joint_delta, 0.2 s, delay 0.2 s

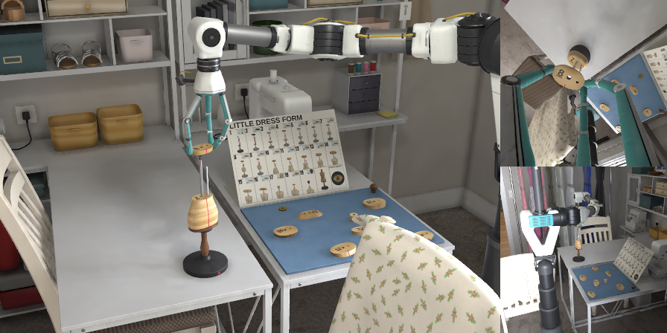R joints 81 48 -66 51 -106 99 -22, 655 -435 1128, 0 0 -100, -92 -38 0, 41, tips 0 -71 200, 5 3 199, -4 2 200. Torso joints 513. Base. Camera 1037 1018 1698, -29 -87 -39, -95 32 -1

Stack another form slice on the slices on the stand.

R486498498486497480488499t500509501i488493495m511494495 B500500500
